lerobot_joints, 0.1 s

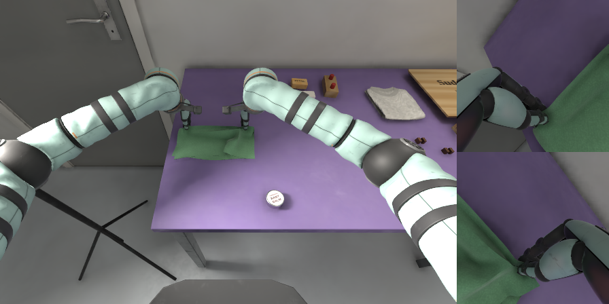R joints 70 27 -53 76 68 -93 81, 609 -53 34, -14 0 -99, 99 5 -14, 0, tips 14 33 105, 19 42 106, 7 42 106. L joints 68 40 -55 83 72 -87 76, 610 131 35, -13 0 -99, -99 6 13, 0, tips 13 -32 106, 18 -42 105, 5 -40 106. Torso joints 221. Base. Head 0 45. Camera 154 0 515, 59 0 -81, 0 -100 0
{"right_j1.pos": 69.8, "right_j2.pos": 27.2, "right_j3.pos": -52.6, "right_j4.pos": 76.4, "right_j5.pos": 68.3, "right_j6.pos": -93.1, "right_j7.pos": 81.1, "right_grip.pos": 0, "right_thumb_x.pos": 13.6, "right_thumb_y.pos": 33.0, "right_thumb_z.pos": 105.3, "right_index_x.pos": 19.3, "right_index_y.pos": 42.2, "right_index_z.pos": 105.6, "right_middle_x.pos": 6.8, "right_middle_y.pos": 41.7, "right_middle_z.pos": 105.7, "left_j1.pos": 67.6, "left_j2.pos": 39.8, "left_j3.pos": -54.6, "left_j4.pos": 83.1, "left_j5.pos": 72.2, "left_j6.pos": -87.2, "left_j7.pos": 76.3, "left_grip.pos": 0, "left_thumb_x.pos": 13.0, "left_thumb_y.pos": -32.0, "left_thumb_z.pos": 105.5, "left_index_x.pos": 18.0, "left_index_y.pos": -41.6, "left_index_z.pos": 105.4, "left_middle_x.pos": 4.5, "left_middle_y.pos": -40.0, "left_middle_z.pos": 106.2, "t1.pos": 221.2, "forward.pos": 0.0, "left.pos": 0.0, "turn_left.pos": 0.0, "pan.pos": 0.0, "tilt.pos": 45.0}

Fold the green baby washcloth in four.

{"right_j1.pos": 69.8, "right_j2.pos": 27.2, "right_j3.pos": -52.7, "right_j4.pos": 76.2, "right_j5.pos": 68.1, "right_j6.pos": -92.9, "right_j7.pos": 81.0, "right_grip.pos": 1, "right_thumb_x.pos": 16.6, "right_thumb_y.pos": 63.5, "right_thumb_z.pos": 89.7, "right_index_x.pos": 14.5, "right_index_y.pos": 21.9, "right_index_z.pos": 94.8, "right_middle_x.pos": 3.9, "right_middle_y.pos": 31.7, "right_middle_z.pos": 100.1, "left_j1.pos": 67.5, "left_j2.pos": 39.8, "left_j3.pos": -54.6, "left_j4.pos": 83.1, "left_j5.pos": 72.0, "left_j6.pos": -87.1, "left_j7.pos": 76.3, "left_grip.pos": 1, "left_thumb_x.pos": 16.1, "left_thumb_y.pos": -62.8, "left_thumb_z.pos": 90.9, "left_index_x.pos": 15.2, "left_index_y.pos": -21.5, "left_index_z.pos": 95.3, "left_middle_x.pos": 4.1, "left_middle_y.pos": -28.9, "left_middle_z.pos": 100.0, "t1.pos": 221.3, "forward.pos": 0.0, "left.pos": 0.2, "turn_left.pos": 0.0, "pan.pos": 0.1, "tilt.pos": 45.0}
